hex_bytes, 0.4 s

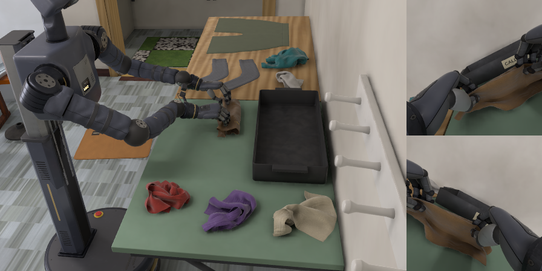R 31 972 1576, 55 81 21, 83 -55 -6, 0, tips 15 50 120, 20 60 126, 3 56 125, -12 52 122, -28 55 109. L 41 972 1722, 52 81 -27, -83 56 5, 0, tips 17 -44 123, 24 -58 126, 3 -58 125, -12 -52 119, -27 -53 109. Base. Camera 1019, -3 55 83, 100 6 0

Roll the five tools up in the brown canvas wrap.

81B78F7CC7C58087F9FF78008008008008008008008008008008008008008008007FF8677C48397FA812FFF80080080080080080080180E803800800800800800800800800800
